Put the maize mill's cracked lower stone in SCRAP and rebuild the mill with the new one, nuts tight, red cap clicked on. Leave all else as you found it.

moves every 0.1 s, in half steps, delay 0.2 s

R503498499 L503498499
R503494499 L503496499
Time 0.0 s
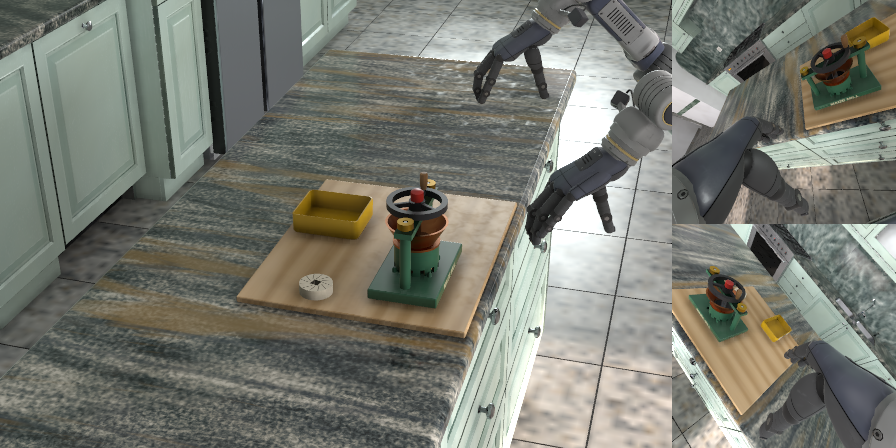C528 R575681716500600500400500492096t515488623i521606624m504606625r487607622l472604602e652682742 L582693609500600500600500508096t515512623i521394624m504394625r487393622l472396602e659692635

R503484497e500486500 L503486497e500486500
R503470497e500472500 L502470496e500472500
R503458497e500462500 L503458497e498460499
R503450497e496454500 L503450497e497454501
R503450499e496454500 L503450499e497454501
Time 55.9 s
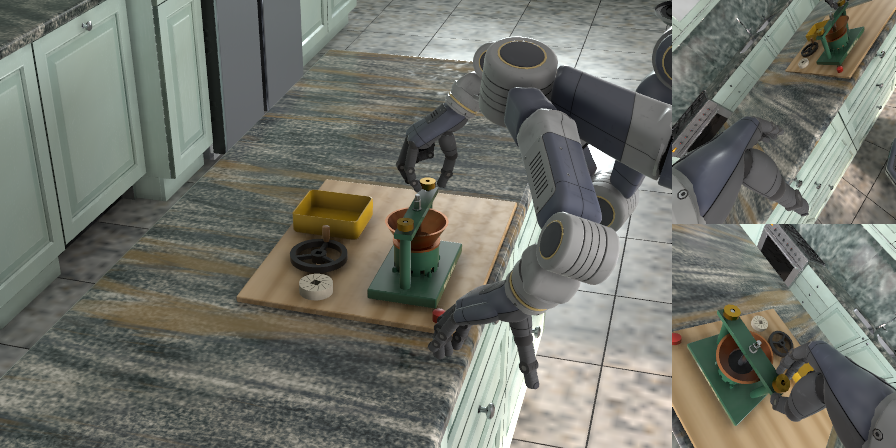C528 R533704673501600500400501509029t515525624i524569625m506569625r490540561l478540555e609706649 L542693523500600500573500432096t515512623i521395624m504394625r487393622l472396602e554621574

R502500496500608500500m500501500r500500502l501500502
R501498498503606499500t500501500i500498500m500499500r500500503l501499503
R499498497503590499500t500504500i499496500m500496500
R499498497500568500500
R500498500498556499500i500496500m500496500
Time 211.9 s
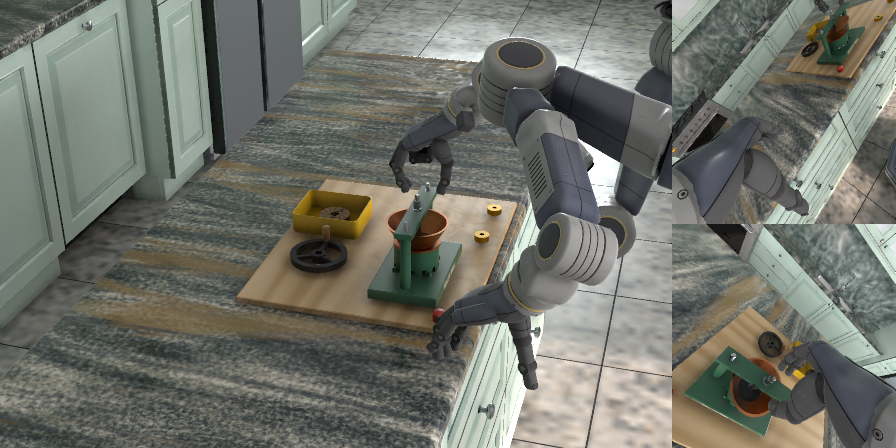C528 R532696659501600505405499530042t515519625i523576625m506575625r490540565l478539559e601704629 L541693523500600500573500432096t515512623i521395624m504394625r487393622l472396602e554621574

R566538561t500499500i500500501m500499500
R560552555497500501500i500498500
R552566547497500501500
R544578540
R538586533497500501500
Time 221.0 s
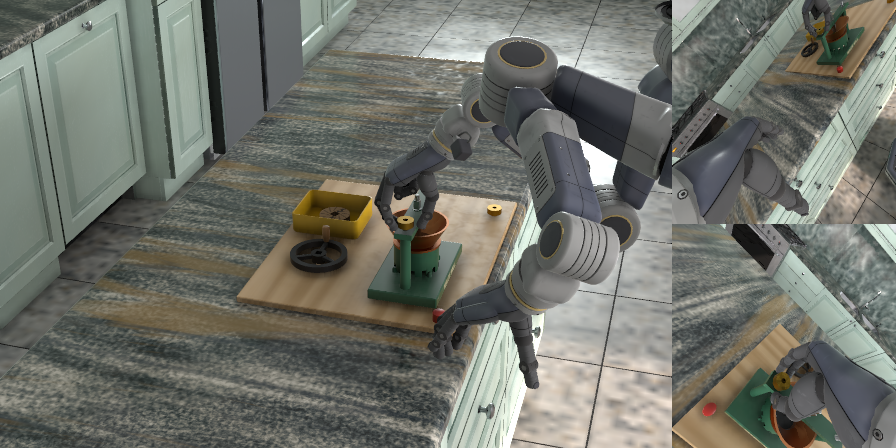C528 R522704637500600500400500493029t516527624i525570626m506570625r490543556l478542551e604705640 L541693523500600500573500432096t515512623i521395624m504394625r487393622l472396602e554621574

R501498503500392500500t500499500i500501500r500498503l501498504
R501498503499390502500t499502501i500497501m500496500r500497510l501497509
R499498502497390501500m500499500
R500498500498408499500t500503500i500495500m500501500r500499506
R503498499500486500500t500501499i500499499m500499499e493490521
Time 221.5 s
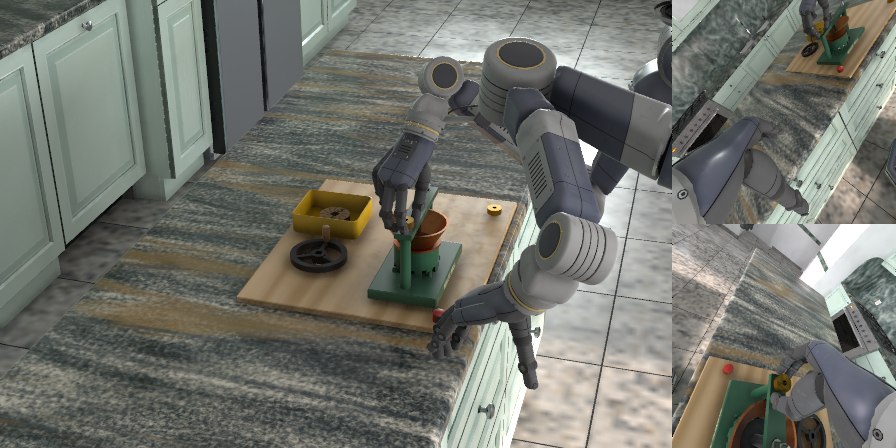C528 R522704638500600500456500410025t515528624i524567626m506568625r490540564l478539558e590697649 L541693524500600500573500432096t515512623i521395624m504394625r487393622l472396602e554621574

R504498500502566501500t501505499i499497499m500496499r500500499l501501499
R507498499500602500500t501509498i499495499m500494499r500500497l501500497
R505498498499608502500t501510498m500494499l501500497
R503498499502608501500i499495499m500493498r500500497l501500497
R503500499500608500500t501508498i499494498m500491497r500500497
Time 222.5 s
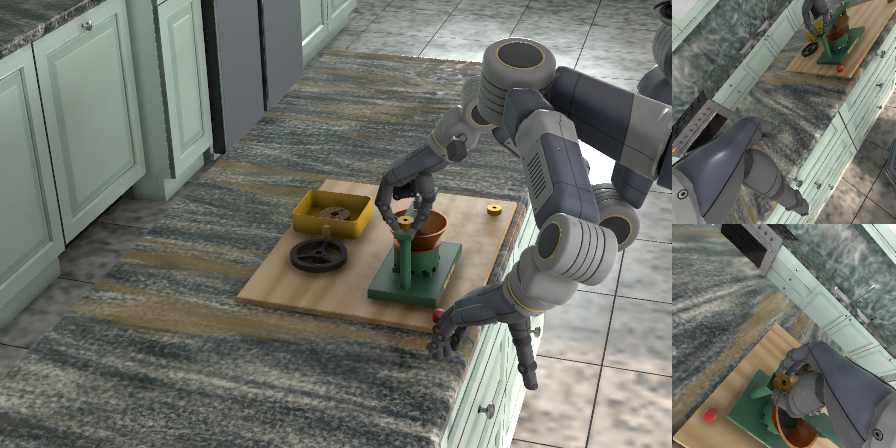C528 R522704636500600499408500540019t516532624i524565625m507567625r490540559l479539554e603705637 L541693523500600500573500432096t515512623i521395624m504394625r487393622l472396602e554621574

R504498502502594501500t499499500i500501500m500501500
R506498502501518498500t499498500i500502500m500502500
R506500500501436498500t500497500i500503500m500503500
R506500502501398498500m500503500
R505498504500390500500t500498500m500501500
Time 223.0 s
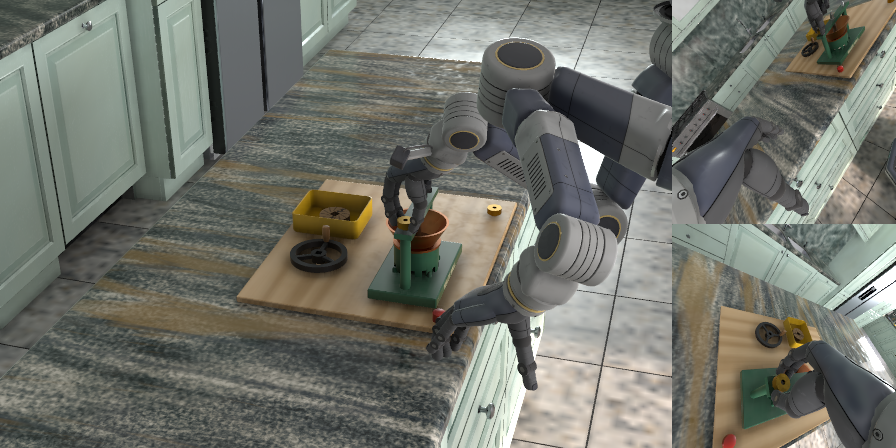C528 R522704636500600500428500569025t516529624i524568625m507570626r490540560l478539555e599704634 L541693523500600500573500432096t515512623i521395624m504394625r487393622l472396602e554621574

R501500503500390500500
R500500500500390500500i499499499
R500498500499390502500
R502498501497392501500
R502498501498392499500
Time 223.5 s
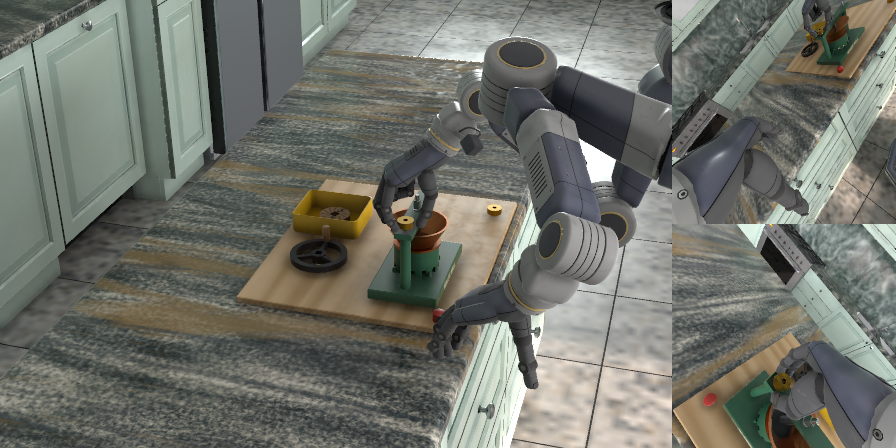C528 R522704637500600500404501473028t516527624i524569625m507571626r490540560l478539555e602705642 L541693523500600500573500432096t515512623i521395624m504394625r487393622l472396602e554621574

R501498503500390500500t499502500i500498500m500495499r500501506l501500505
R499498502499390502500t499503501i500497501m500494500
R500496500497408501500m500494500e445456540
R503496499498484499500t500502500i500496500m500501500r500500501l500500501e493490523
R506498500500566500500t500503499i500499500m500498499
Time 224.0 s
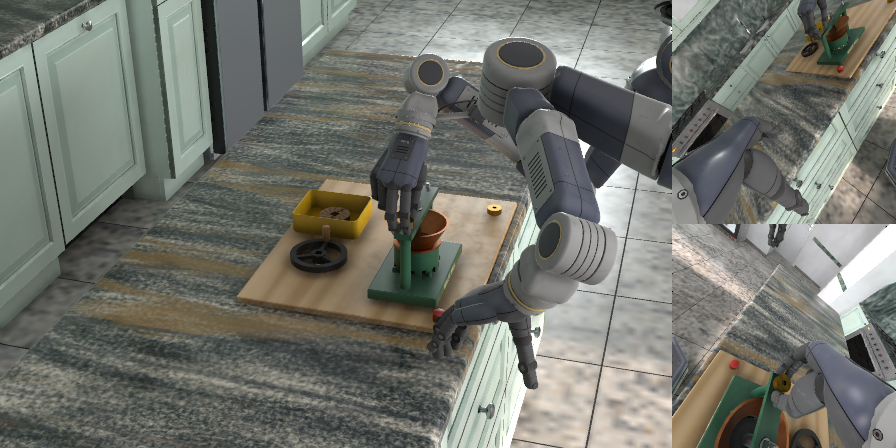C528 R521704637500600500471500404023t515529625i524567626m507567626r490541566l479539559e587695653 L541693524500600500573500432096t515512623i521395624m504394625r487393622l472396602e554621574

R507498499500602500500t501508498i500497499m499495498r500500498l500500499
R505498498500610500500t502509498i499496499m499493498r500500497l501500497
R503500499502610501500t502509497m499492497r500500497
R503500499502608501500t501509497i499495499m500491497r500500497l501500497
R502500501500608500500i499495498r500500497
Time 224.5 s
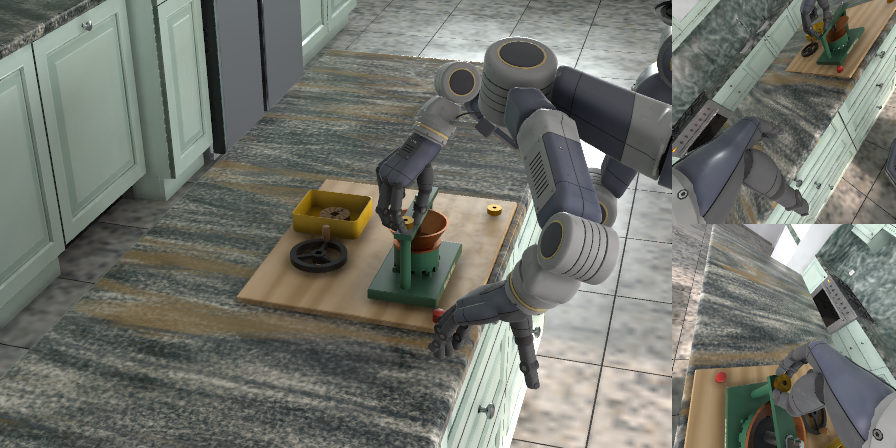C528 R522704637501600500409500460020t516532624i524566625m506568626r490540563l479539557e601704646 L542693523500600500573500432096t515512623i521395624m504394625r487393622l472396602e554621574

R502498501500608500500m500491497r500500497l500500498
R502498501502608501500r500500497l500500498
R502498501502610501500t500506498i499496499m500493498
R504498502501610498500t500502499i500499500m500498499r500500501l501500500
R504498502501594498500t500499500i500501500m500501500l500500502
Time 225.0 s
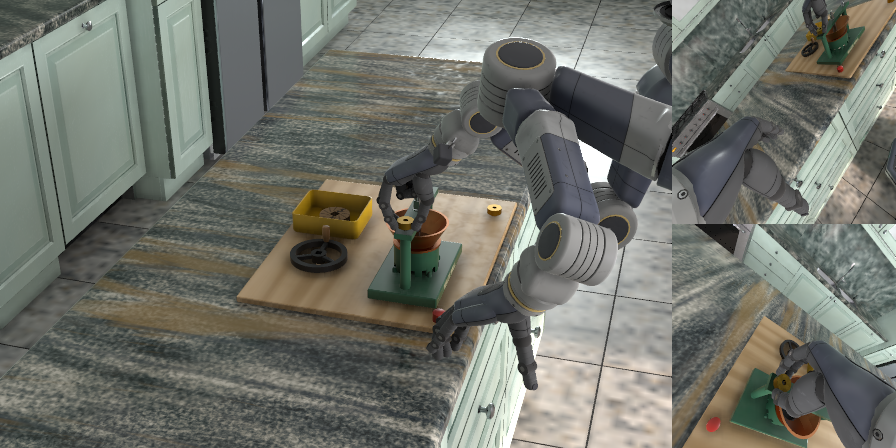C528 R522704636499600500419500558020t516532624i524566625m507567626r490540559l479539554e600704638 L541693523500600500573500432096t515512623i521395624m504394625r487393622l472396602e554621574

R506498502500516500500t499498500i500502500m500502500
R506498502500434500500t500497500i500503500m500503500l500500501
R507498505500398500500m500503500
R505498504500392500500m500501500
R502500501500392500500
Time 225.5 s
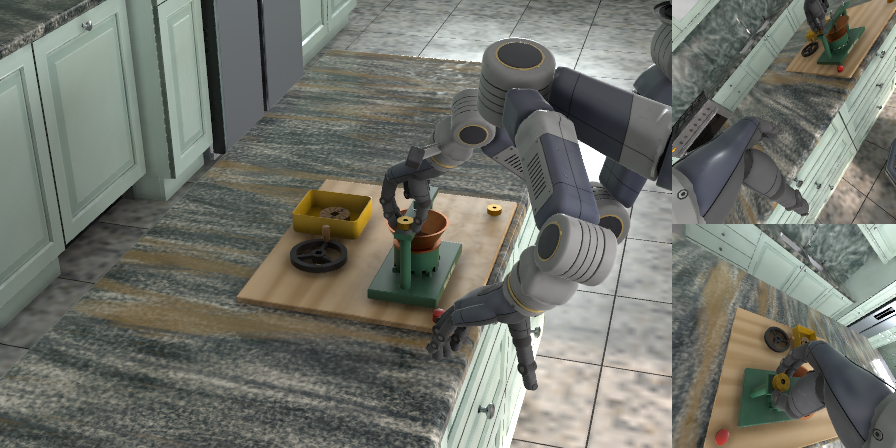C528 R522704637500600500415500553027t516528624i524570625m507571626r490540561l479539556e601705638 L542693523500600500573500432096t515512623i521395624m504394625r487393622l472396602e554621574

R500500500500390500500
R500498500499390502500
R500498500497392501500
R501498503498392499500t499498500i500499500r500500502l500500501
R501498503498392499500t499502500i500496500m500495499r500500505l500500504
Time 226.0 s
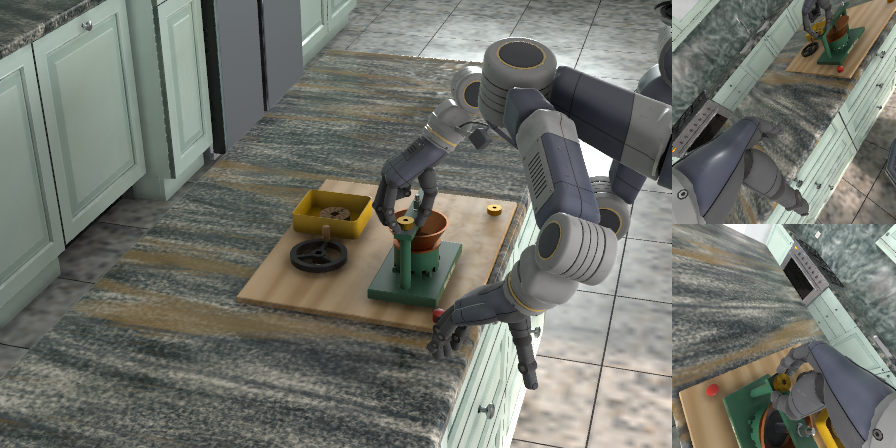C528 R522704637500600500412501453027t516528624i524570625m507571626r490540561l479539556e600704646 L541693523500600500573500432096t515512623i521395624m504394625r487393622l472396602e554621574

R499498502497392501500i500496500m500494499
R499498502499398502500t499503501i500495500m500494500
R502498501500438500500t500498501i499500500m500499500
R504498500500480500500t500503499i499499500m499498499r500500499l500500499
Rt501508497i499497499m499496498r500500497l500500497
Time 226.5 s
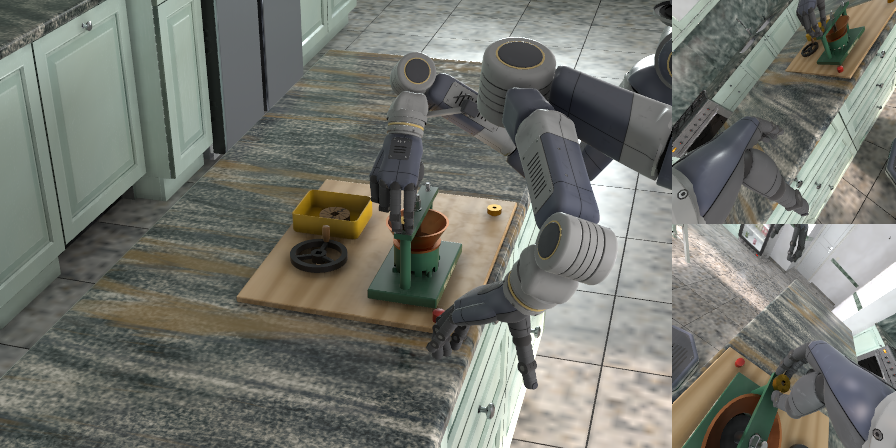C528 R521704638501600500481500402023t515529625i524566625m507567626r490540566l479539559e586693655 L541693523500600500573500432096t515512623i521395624m504394625r487393622l472396602e554621574

Rt500505498i500498499m500497498l501500497
R502498501500508500500t500502500r500500497
R503498499500546500500t500503500r500500497l501501498
R503498499500588500500t500504499i500498500m500496499l500500498
R504498500500606500500r500500497l500500498
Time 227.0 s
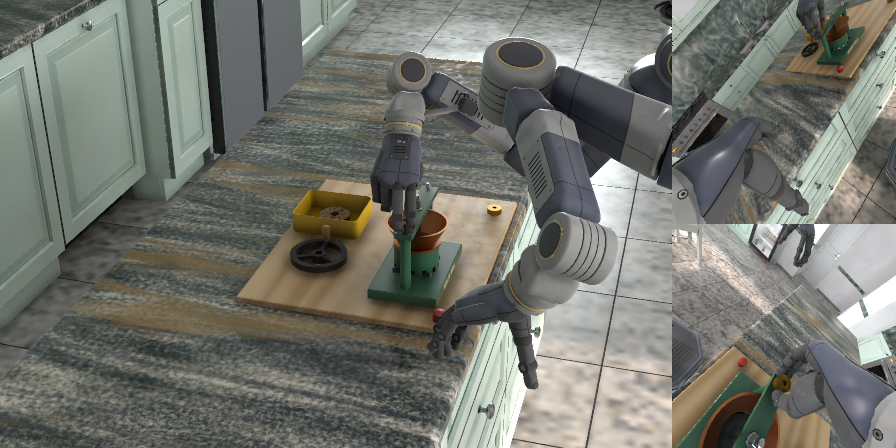C528 R522704637501600500468500405021t515530624i524565625m507567625r491540562l479539556e588696654 L541693524500600500573500432096t515512623i521395624m504394625r487393622l472396602e554621574

R504498500500608500500t501505498i499497499m499495498l500500498
R503500497500608500500t501506499i499496499m499493498r499500497l500501498
R503500499502608501500t501506498r499501498l500501498
R503498499502608501500r500501498
R503498499500608500500i499495499l500501499
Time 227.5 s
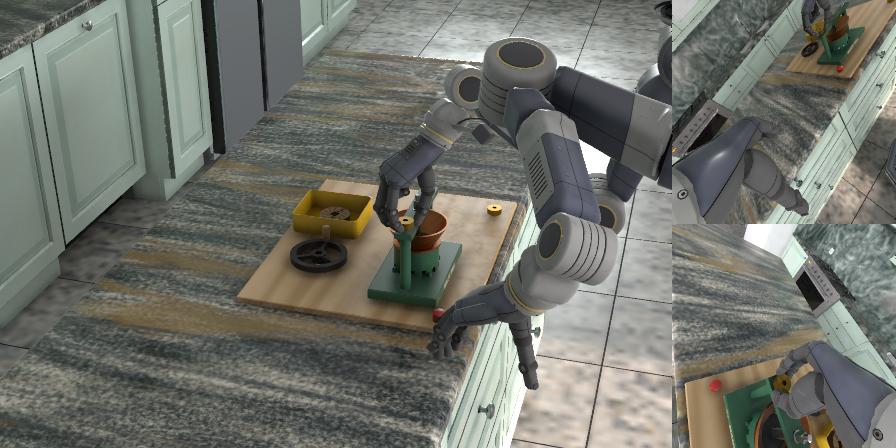C528 R522704637500600500402500479020t516532623i523566625m506568625r490540558l479540553e603705644 L541693523500600500573500432096t515512623i521395624m504394625r487393622l472396602e554621574

R503500499500608500500r500501499l500501499
R503500499501610498500t500504499i500496499m500495498
R504498500501610498500t500502500i500499500m500498500
R504498500501594498500t500499500i500501500m500501500r500499501l500499501
R504498500501516498500t499498500i500503500m500503500
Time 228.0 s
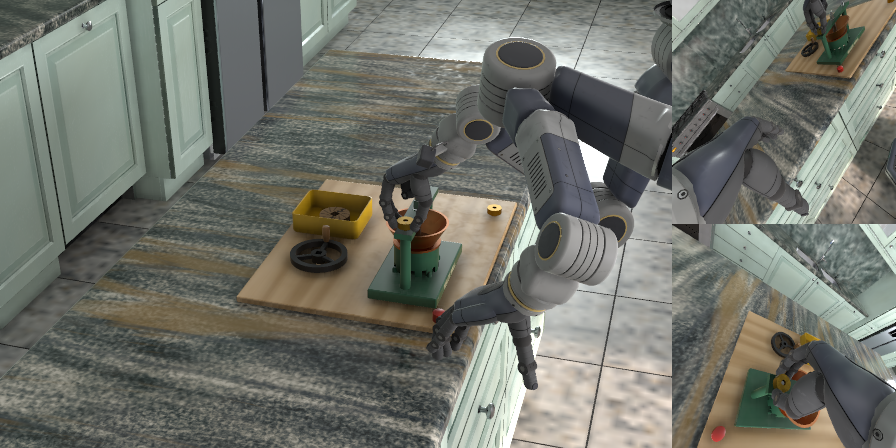C528 R522704636499600499432500574021t516531623i524566625m506567625r490542557l478542551e598703636 L541693523500600500573500432096t515512623i521395624m504394625r487393622l472396602e554621574

R506498502501434498500
R507500505501398498500
R506500502500392500500t500499500
R502500501500390500500i499500500
R500500500500390500500
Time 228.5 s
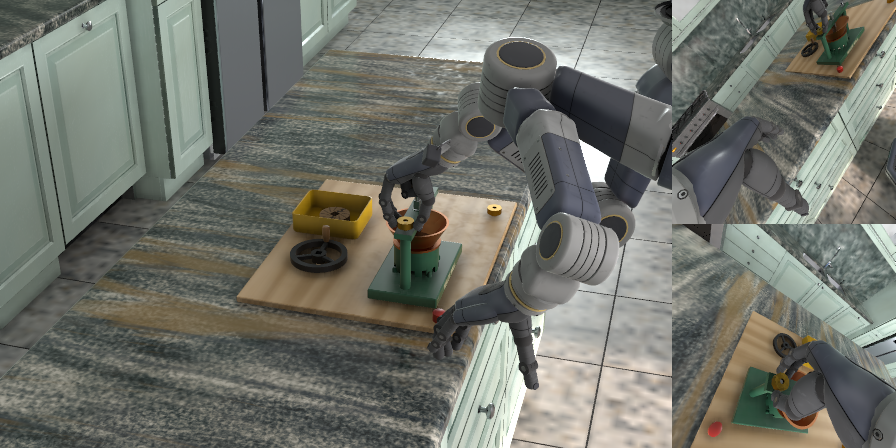C528 R522704637500600500406500535026t516529623i524570626m506570625r490540558l478541552e603705639 L542693524500600500573500432096t515512623i521395624m504394625r487393622l472396602e554621574

R500498500497392501500i499498499
R502498501497392501500
R501498503500390500500t500499500i500499500
R499498502498390499500t499501501i501498501m500495500r500500508l501499507
R500498500498392499500i501497501
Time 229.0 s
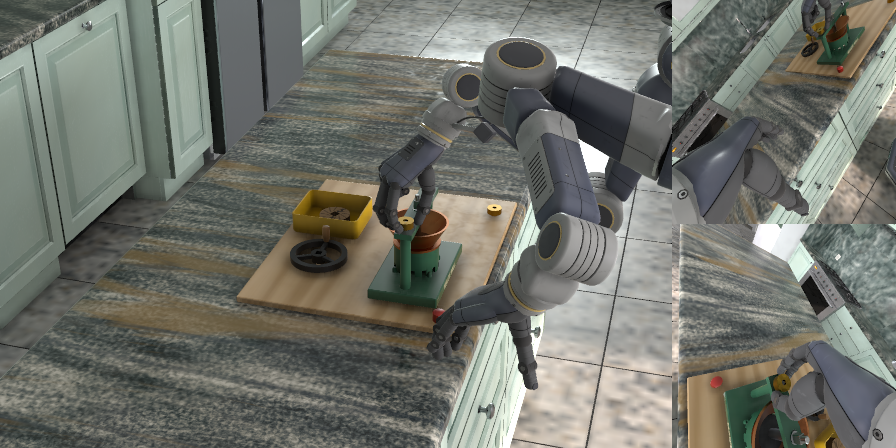C528 R522704637500600501423501436026t516528623i523569625m506571625r490540558l478541552e597702648 L541693523500600500573500432096t515512623i521395624m504394625r487393622l472396602e554621574

R500498500497406501500t499502501i500495500m500495500e448454548
R502498501499484502500t500501499i500499499m500499499
R506498500500568500500t501506498i499498499m500497498r500500499l500500499
R507498499500602500500t501508498i499496499m500495498r500500497l500500497
R505498498500608500500t501506499m500496499
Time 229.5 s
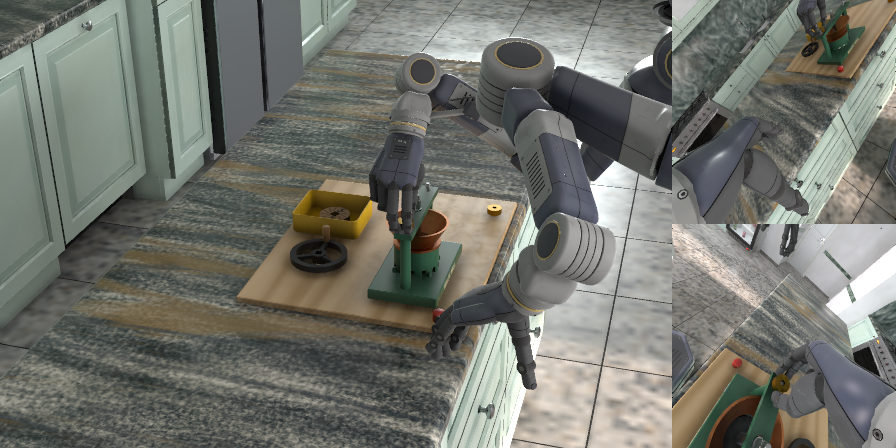C528 R522704637500600500450500414022t515530624i524567625m506567625r490540565l479539559e592698654 L541693524500600500573500432096t515512623i521395624m504394625r487393622l472396602e554621574

R503498499500610500500t502506498m500495498r500500497l501501497
R503498499500608500500t502507498i499494498m500493497r500500497
R503498499502608501500l501501498
R503498499502610501500m500494498r500500497l500500498
R504498500502610501500l500500498
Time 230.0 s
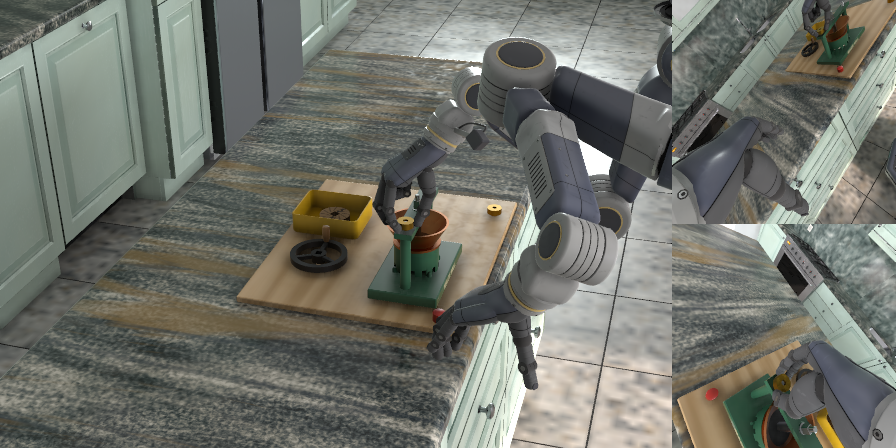C528 R522704637500600499400500499021t515531623i524566625m506567625r490540561l479540555e604705644 L541693523500600500573500432096t515512623i521395624m504394625r487393622l472396602e554621574

R503498499501608498500t501506499i499495499m500496499
R503498499501608498500t500502500i500498500m500499500r500500501l500500501
R503496499503594499500t500499500i500501500m500501500
R503498499502518501500t500498500i500502500m500503500
R504498502500434500500t500498500
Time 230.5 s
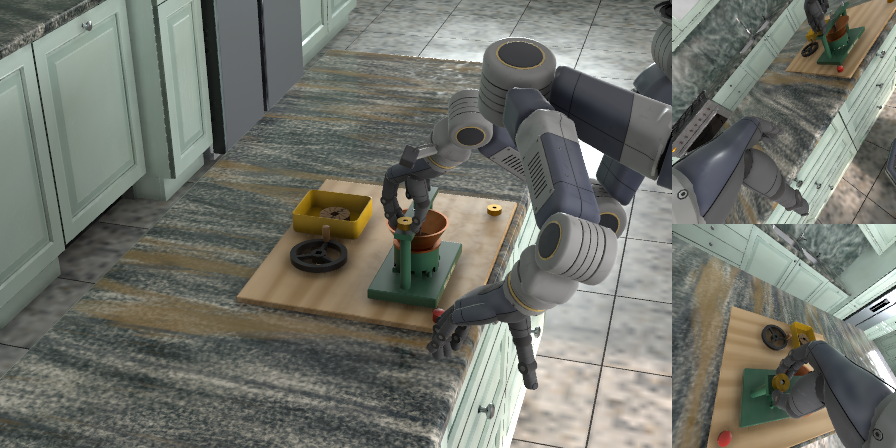C528 R522704637500600500445500584023t515530624i524568626m506567625r491540560l479540554e594701636 L541693523500600500573500432096t515512623i521395624m504394625r487393622l472396602e554621574

R506500502500398500500i500501500
R506498502500392500500
R504498502500390500500m500499500
R500498500499390502500
R500500500499392502500
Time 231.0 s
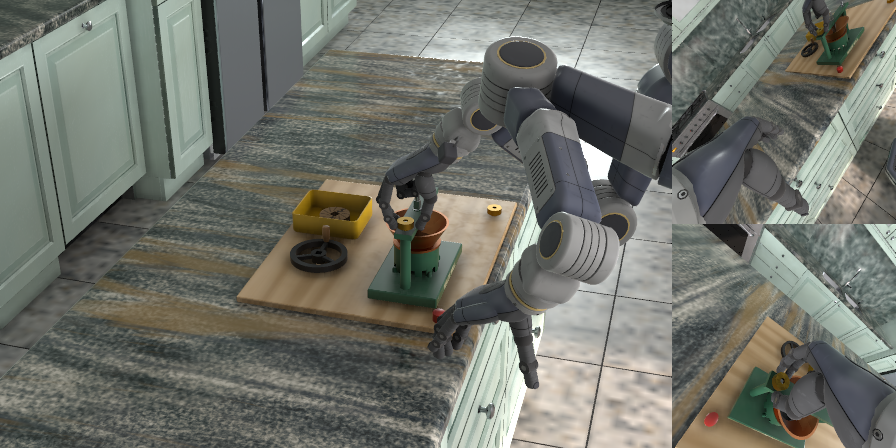C528 R522704637501600500401501514027t515528624i524570626m506570625r491540560l479540554e604705642 L542693524500600500573500432096t515512623i521395624m504394625r487393622l472396602e554621574

R501498503497392501500
R501498503498392499500
R501498503500392500500t500502500i500496500m500496500r500500506l500499505
R502498501499392502500t500503500i500495500m500495500
R500498500497406501500i500495500m500501500e447454545
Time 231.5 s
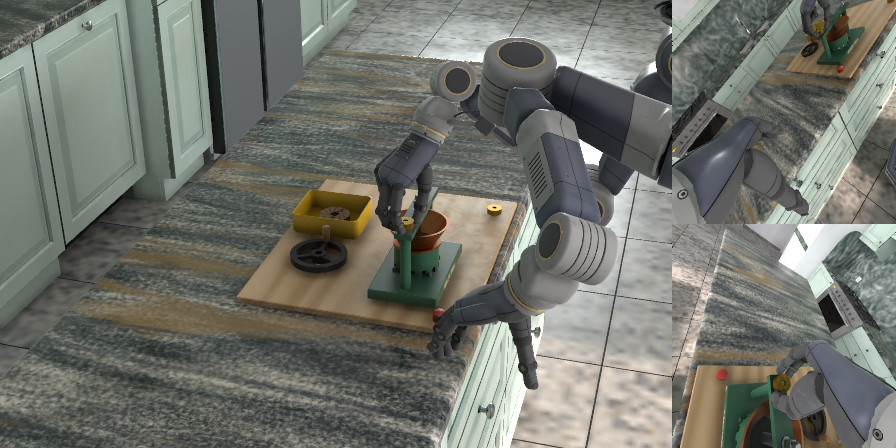C528 R522704637501600500438501422025t515528624i524568625m506569625r491540561l479540555e594700652 L541693524500600500573500432096t515512623i521395624m504394625r487393622l472396602e554621574

R502498501500484500500t500501500i499499500m500499499
R504498500500568500500t500506498i499499499m500498499r499500498l501500499e541530491
R506498496500602500500t500509497i499496498m500495498r500500497l501500497
R505498498500608500500t501506499i500497499r500500497
R503498499502608501500t501506499i500496499m500494498r500500497l501500497
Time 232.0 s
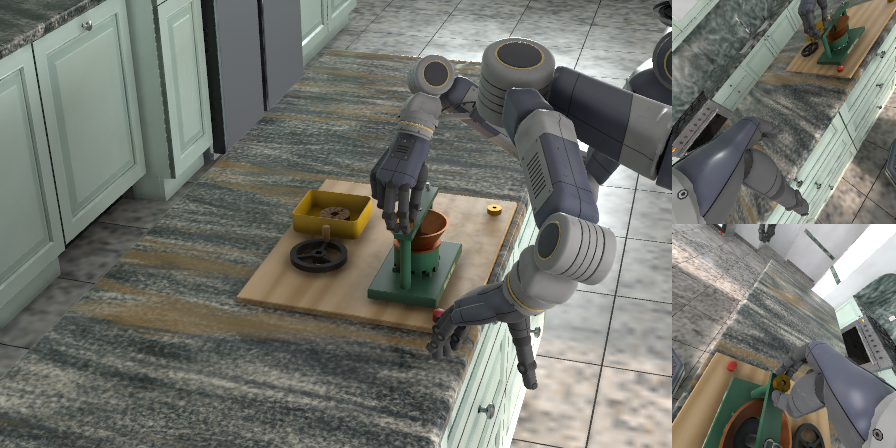C528 R522704637501600500433500426021t515531623i524566625m506568625r490540564l479539558e596700654 L542693523500600500573500432096t515512623i521395624m504394625r487393622l472396602e554621574

R503498499502608501500t502507498i499496499m500493498r500500497
R503498499502610501500i499495499r500500497l500500498
R503498499500610500500m499493498r500500497l500500498
R503498499500608500500l500500498
R503498499502608501500t500505499i499496499m500494498
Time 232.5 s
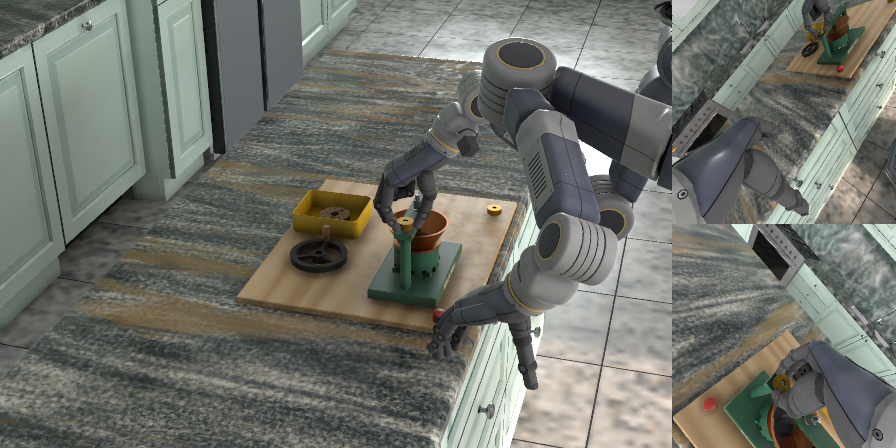C528 R522704637501600499402501520020t516532623i524566625m507568625r491540560l479540554e603705644 L541693523500600500573500432096t515512623i521395624m504394625r487393622l472396602e554621574

R503498499502608501500t500502500i500499500m500498500r500500501l500500501
R504496500500594500500t499499500i500501500m501501500e449474460
R504496502501518498500t500498500i500502500m500503500
R504498502501434498500t500497500i500502500m500503500
R507500505500398500500t500498500
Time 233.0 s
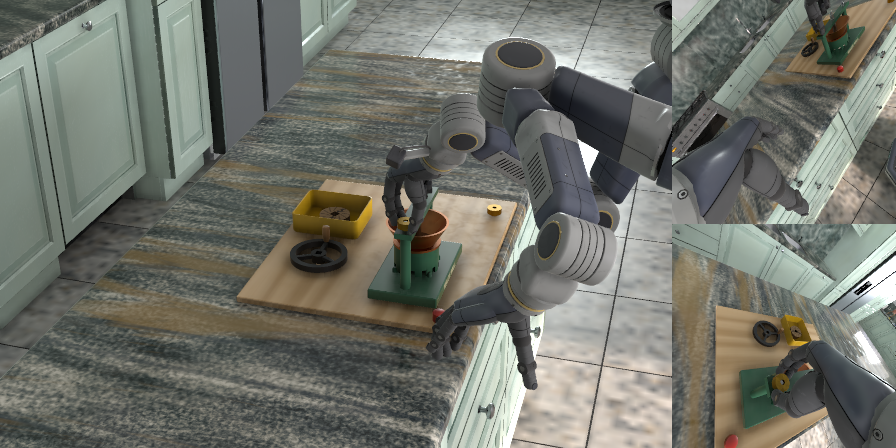C528 R522704636500600500441500581024t516530624i524568626m507570626r491540560l479540554e595701637 L541693523500600500573500432096t515512623i521395624m504394625r487393622l472396602e554621574

R505500504499390502500i500501500m500499500
R502500501499390502500
R500498500499392502500
R500498500499392502500
R501498503497390501500t500499500
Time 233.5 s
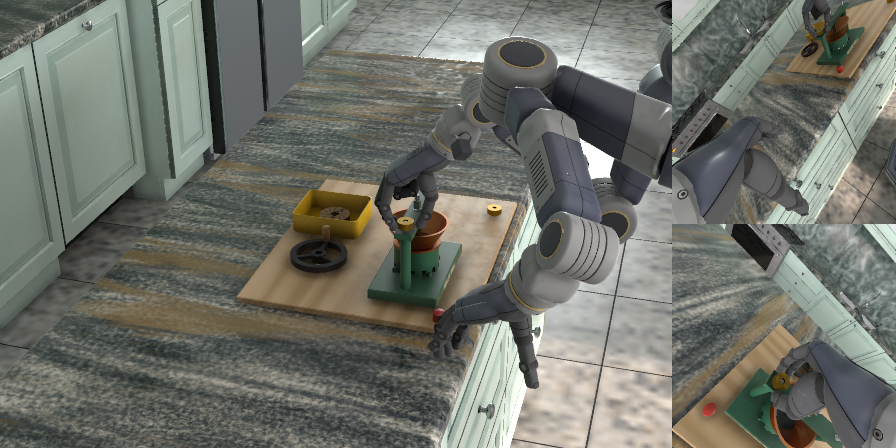C528 R522704637501600500400501494026t516529624i524570626m507570626r491540560l479540554e604705645 L542693524500600500573500432096t515512623i521395624m504394625r487393622l472396602e554621574

R501498503498390499500t500497500r500500502l500500502
R501496503500392500500t499502501i499495500r499500506l500499505
R499496502499392502500i499494500
R500498500497400501500i500494500e440450540
R502498501498438499500t500501499i500498499m500497499
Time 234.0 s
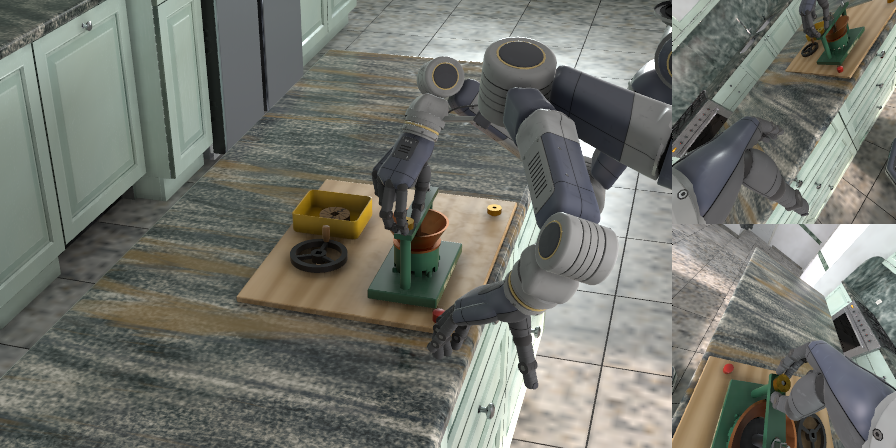C528 R522704638500600500456501410025t515529625i524567626m507570626r490540565l478539559e591697655 L541693524500600500573500432096t515512623i521395624m504394625r487393622l472396602e554621574

Rt501506498i499498499m500495499r500501498l501501499
Rt501508497i499496498m499495498r500500497l501501497
Rt500505499i499497499m499497499
R503498499499508502500t500506499i500496499m500496499r500500497l501500497
R503498499502546501500r500500497
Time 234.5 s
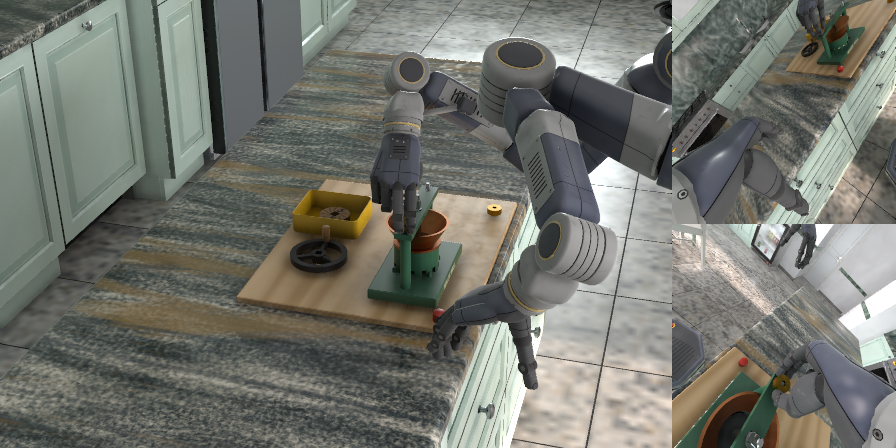C528 R522704638501600500482500402021t515531624i524565625m506568625r490540563l479540557e586693658 L541693523500600500573500432096t515512623i521395624m504394625r487393622l472396602e554621574

R503498499502588501500l500500498
R503498497500604500500t501506498m500495498r500501497l500500498
R505498498500608500500
R503500499500608500500t502508498i499495499m499494498r500501497l500501498
R503500499500608500500t502508498m499493498l500501498
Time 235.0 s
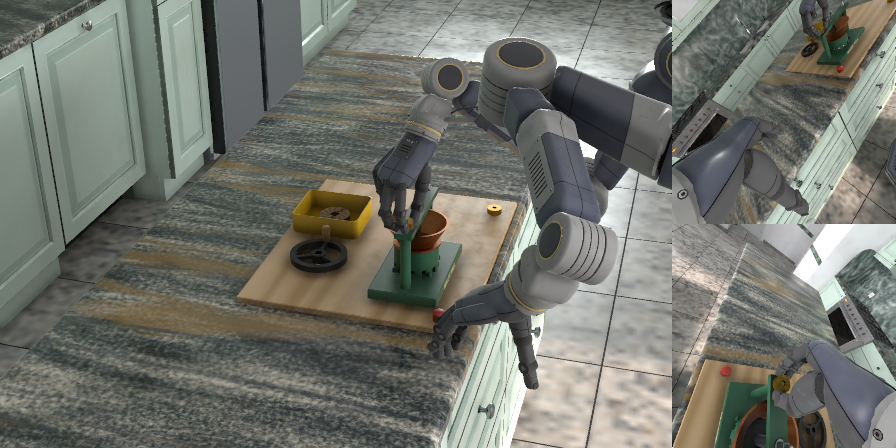C528 R522704637501600500419500442020t515531624i524565625m507568625r490541559l479540554e599702651 L542693523500600500573500432096t515512623i521395624m504394625r487393622l472396602e554621574

R504498500500608500500t501509497r500501498
R504498500502608501500i499494498l500501499
R503500499503608499500m500493498r500501499l500501499
R503498499501610498500t500506499i499495499m500494499
R502498501500610500500t500502500i499499500m500498500
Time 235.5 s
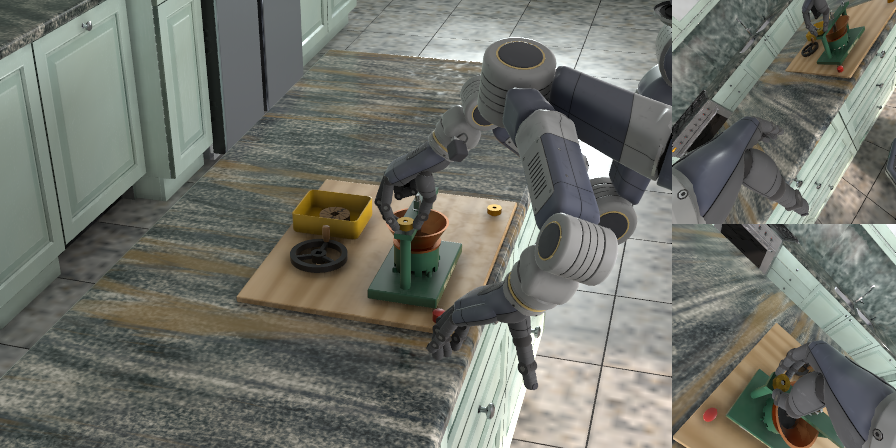C528 R522704636500600500408500540020t516532623i524565625m506568625r490542557l478541551e602705642 L541693523500600500573500432096t515512623i521395624m504394625r487393622l472396602e554621574

R504498502500594500500t500499500i500501500m500501500r500499500l500499501
R506498500501516498500t500499500i500503500m500503500
R506498502501434498500t500497500i500503500m500504500
R505500504500398500500
R505500504500392500500m500500499
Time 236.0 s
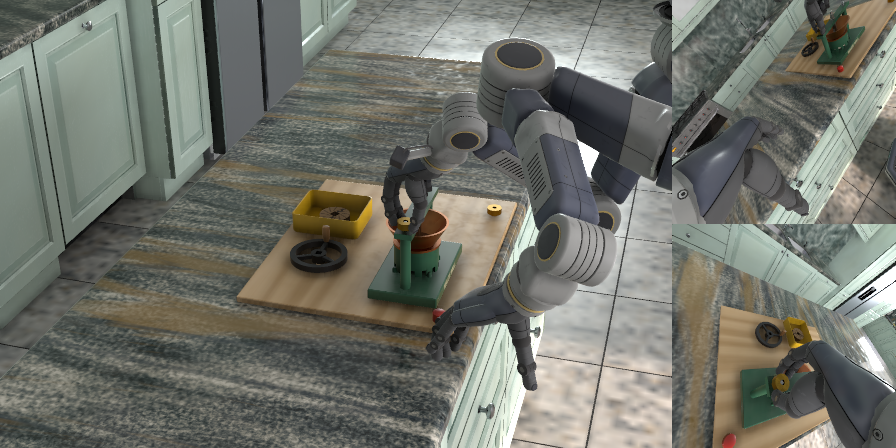C528 R522704636500600500428500569025t516530624i525568626m506571626r490541557l478541552e598703639 L541693523500600500573500432096t515512623i521395624m504394625r487393622l472396602e554621574

R502498501500390500500m500498500
R500498500499390502500m500498500
R500500500497392501500
R502498501497392501500t500498500i499500500r500499502l501500502
R501496503499390502500t500497500r500499503
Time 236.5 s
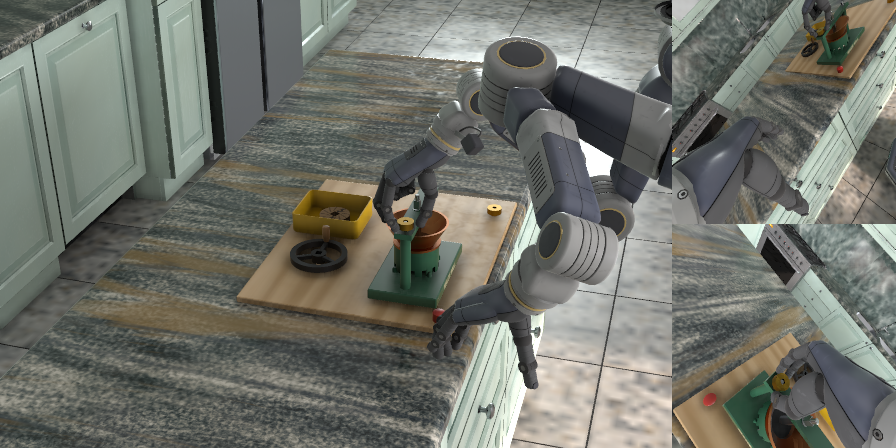C528 R522704637501600500404501473027t516528624i525569626m506570625r490541557l478540552e603704647 L541693523500600500573500432096t515512623i521395624m504394625r487393622l472396602e554621574

R501498503500390500500t499502501i499495500r500500509l501499507
R499498502498392499500i500494500
R500498500497408501500t500504500i500494500e445454540
R502498501499484502500t500502499i500498499m500498499
R504498500500566500500t501506498i499497499m500496499r500500498l500500499e541530491
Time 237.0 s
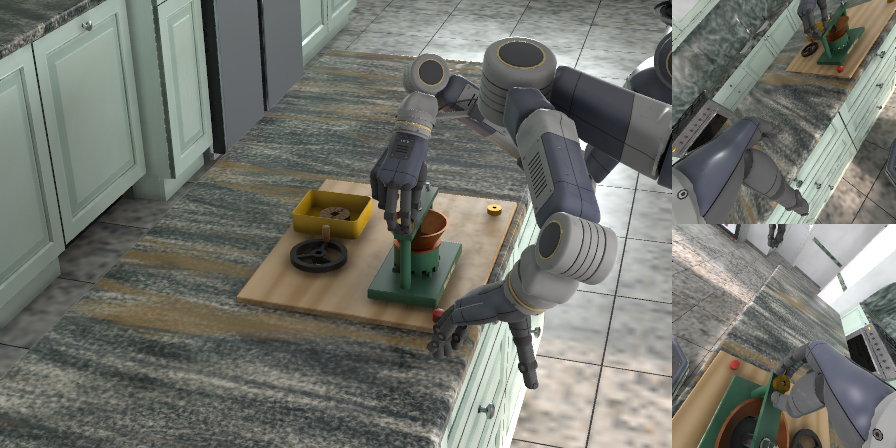C528 R522704637500600500471500404024t515529625i524566626m506570625r490540566l479539559e588694658 L541693524500600500573500432096t515512623i521395624m504394625r487393622l472396602e554621574

R505498498500604500500t501508497i499495498m500495498r500500497l501500497
R505498498500610500500t501506498i499496498m500497499
R503498499502608501500t501506499i499495499m500496499r500500497l501500497
R501498498502608501500t501505499i499495499m500494499r500500497
R500498500500608500500t501506499m500493498l500500498
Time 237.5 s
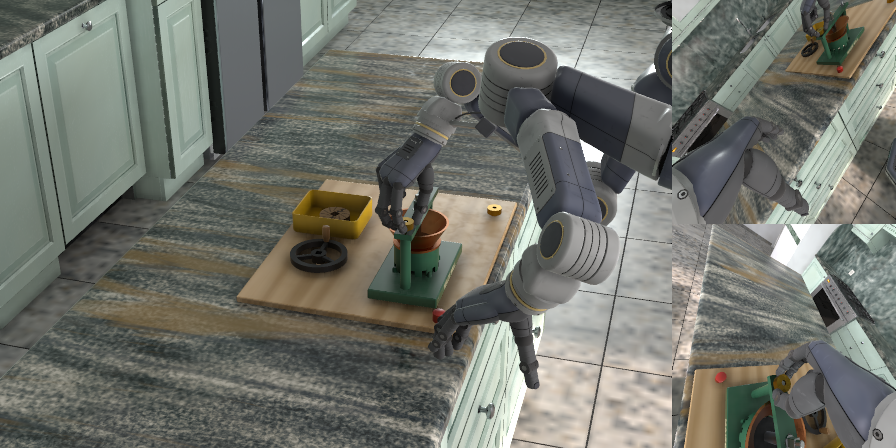C528 R522704637501600500409500459020t515532623i524566625m506569625r490540562l479539556e602704650 L542693523500600500573500432096t515512623i521395624m504394625r487393622l472396602e554621574

R502500501500608500500t501508498i499493498m500493498r500500497l500500498
R504500502502610501500l500500498
R504498502502610501500t500506499i499495499m500495499
R504498502500610500500t500502500i500498500m500498500r500500501l500500501
R504498502501594498500t500499500i500501500m500501500e450474458
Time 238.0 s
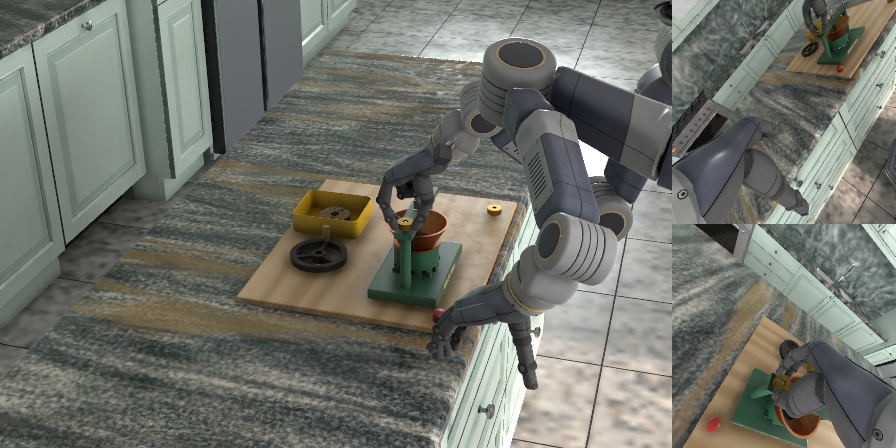C528 R522704636499600500418500558019t516532624i524565625m507568625r491540559l479540553e599704642 L541693523500600500573500432096t515512623i521395624m504394625r487393622l472396602e554621574

R506498502501516498500t500498500i500502500m500502500
R506500502501434498500t500497499i499503499m500503499
R507500505500398500500t500497500
R505498504500392500500m500501500
R501498503500390500500m500498500
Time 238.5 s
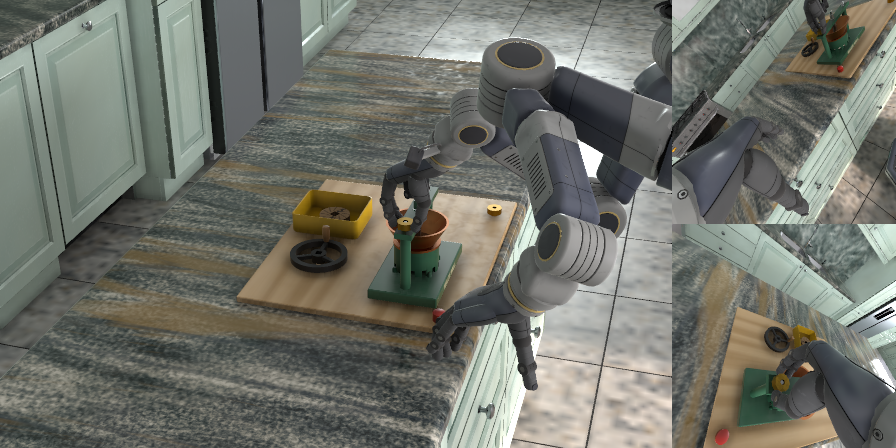C528 R522704637500600500415500553027t516529624i524569625m507571625r491540560l479540554e601704641 L542693523500600500573500432096t515512623i521395624m504394625r487393622l472396602e554621574

R500500500497390501500i500498500
R502500501497392501500
R502498501499392502500
R501498503499392502500
R501498503498390499500t499502500i500496500m499500500r499500506l500499505
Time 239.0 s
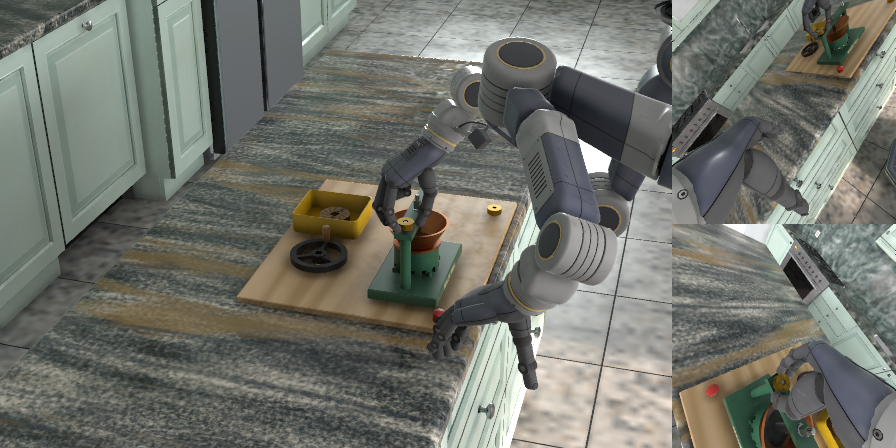C528 R522704637501600500411501454027t516528624i524569625m507570625r491540560l479540554e601703649 L541693523500600500573500432096t515512623i521395624m504394625r487393622l472396602e554621574

R499496502498390499500t499503500i500496500
R500496500499408502500i500495500m500501500e445454540
R502498501499486502500t500501500i500499500m500499500
R504500500500566500500t501505498i499498499m500496499r500500498l501501499e541530491
R505498498500602500500t501508498i499497499m500495499r500500497l501501497
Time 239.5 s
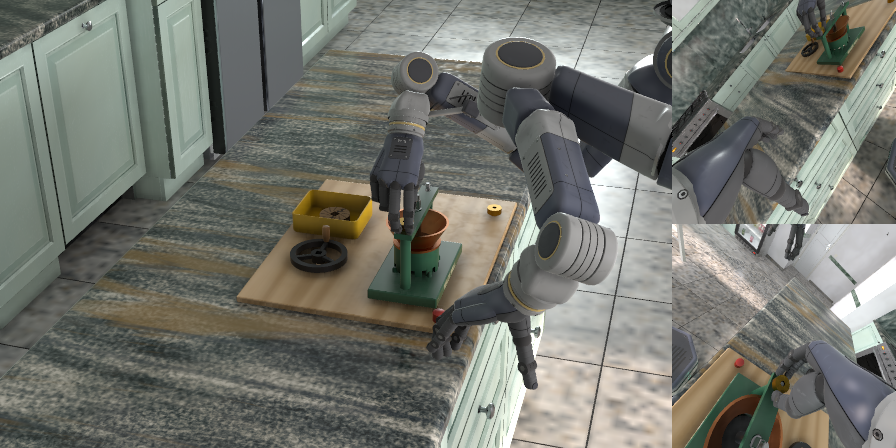C528 R522704638501600500466500406024t515529624i524566626m506570625r490540566l478539559e589695658 L541693524500600500573499432096t515512623i521395624m504394625r487393622l472396602e554621574

R505498498500610500500t501506498m500497499
R503498497500608500500t501506499i499495499m500497499r500500497l501500497
R502498496502608501500t501506498i499494498m500495498r500500497
R501498498502608501500t501507498l500500498
R503498499500608500500t502508498i499493498m500494499r500501497l500500498
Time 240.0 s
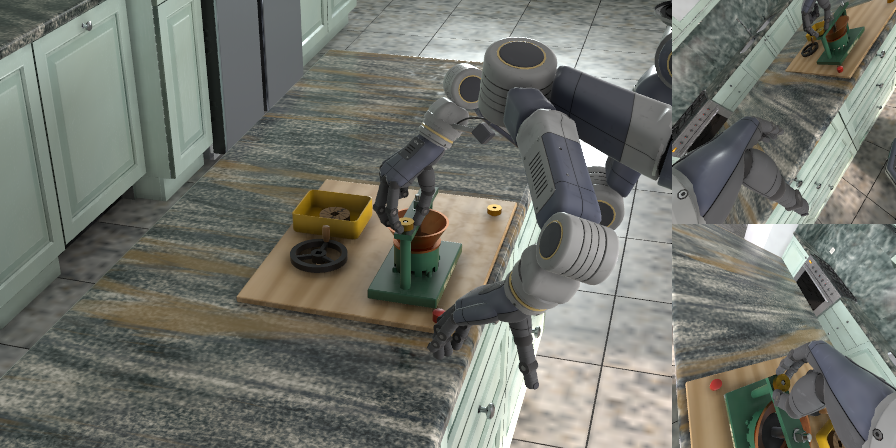C528 R522704637501600500402501479021t515531623i524567625m506568625r490540561l479539556e603705648 L541693523500600500573500432096t515512623i521395624m504394625r487393622l472396602e554621574

R503498499500608500500l500501498
R502498501502610501500t501506499i499495499m500496499r500500498
R502498501502610501500t500502499i500498499m500499499r500499501l500500501
R502496501502594501500t499499500i500501500m500501500e448474457
R504496502500516500500t499498500i500502500m500503500
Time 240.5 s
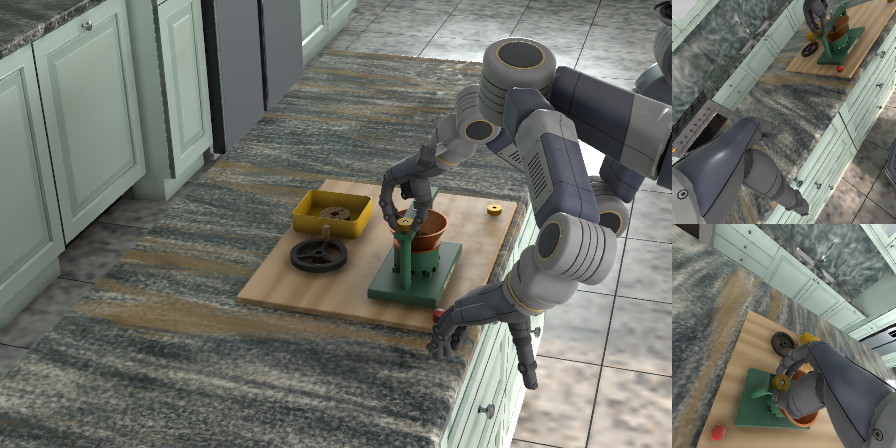C528 R522704636500600500432500574021t515531624i524567625m506568625r490540559l478540553e596702640 L541693523500600500573500432096t515512623i521395624m504394625r487393622l472396602e554621574

R504498502500434500500
R505500504500398500500
R505500504500392500500m500498500
R504500502500392500500
R502498501499390502500
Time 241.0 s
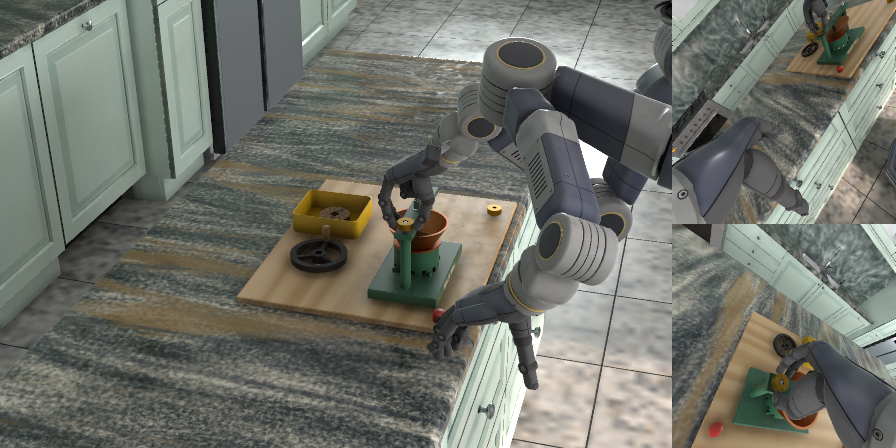C528 R522704637501600500406501534026t514529624i524570625m506570625r490540560l478540554e603705642 L542693524500600500573500432096t515512623i521395624m504394625r487393622l472396602e554621574

R500498500497390501500
R500498500498392499500i499499500
R501498503499392502500m500499499
R501498503499392502500t501501501i500496500m500496500r500500506l501499505
R502498501500392500500t501498501i500495500m500499501
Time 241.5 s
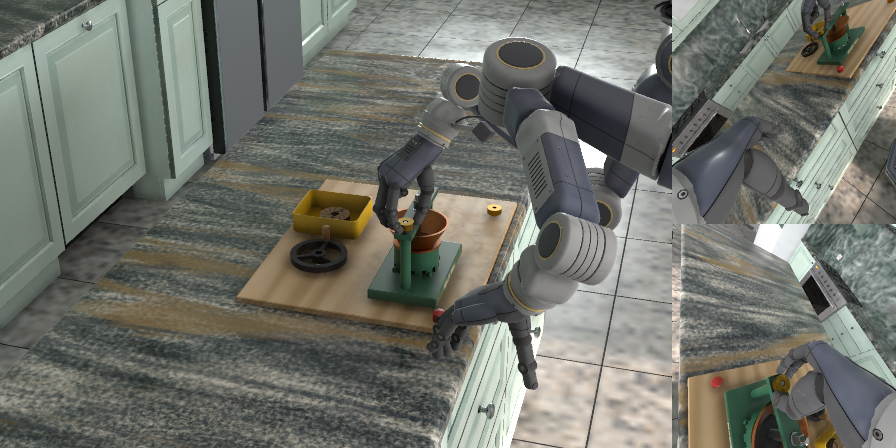C528 R522704637501600500423501436025t514529624i524569625m506568625r490540560l478540554e598702651 L541693523500600500573500432096t515512623i521395624m504394625r487393622l472396602e554621574

R502498501498398499500i500495500m500501501
R502496501497438501500t500502499i500500499m500499499
R502496501499480502500t501508498i499498499m500497498r500501499l500501499
Rt501511497i499496498m500495498r500500497l501500497
Rt500507498i499497499m500497499l501500497
